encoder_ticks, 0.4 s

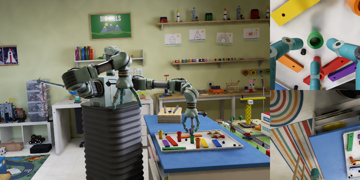R joints 111 51 -85 106 -122 136 97, 444 -277 331, 0 0 -100, 0 100 0, 142, tips 0 -82 147, 71 41 147, -71 41 147. L joints 86 36 -94 86 -124 101 -33, 555 211 93, -1 0 -100, 61 -80 -1, 44, tips 0 30 147, 26 -15 147, -26 -15 147. Torso joints 362. Base. Camera 1398 -1209 557, -68 72 -11, 73 68 -5
3314,2633,1081,3252,663,3593,3151,142,0,-82,147,71,41,147,-71,41,147,3029,2456,980,3030,638,3200,1669,44,0,30,147,26,-15,147,-26,-15,147,362,0,0,2048

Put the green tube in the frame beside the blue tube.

3314,2633,1081,3251,663,3593,3150,142,0,-82,147,71,41,147,-71,41,147,3023,2450,981,3022,635,3191,1671,44,0,30,147,26,-15,147,-26,-15,147,363,0,0,2048
